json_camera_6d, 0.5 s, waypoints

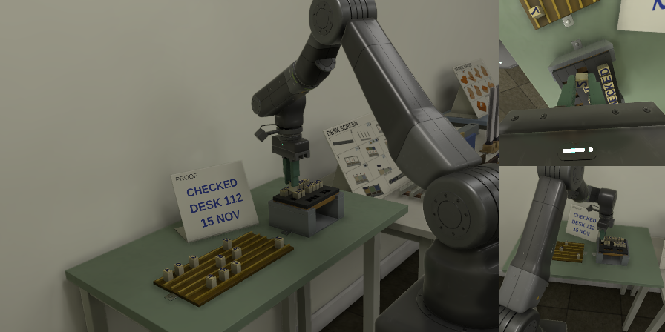R 115 40 1400, 7 95 30, -53 -22 82, 19. Base. Camera 609, -6 -95 -30
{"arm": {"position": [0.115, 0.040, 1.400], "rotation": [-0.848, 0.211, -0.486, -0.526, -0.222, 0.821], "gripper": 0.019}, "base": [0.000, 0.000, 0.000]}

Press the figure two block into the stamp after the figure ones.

{"arm": {"position": [0.117, 0.052, 1.405], "rotation": [-0.679, 0.261, -0.687, -0.732, -0.161, 0.662], "gripper": 0.000}, "base": [0.000, 0.000, 0.000]}
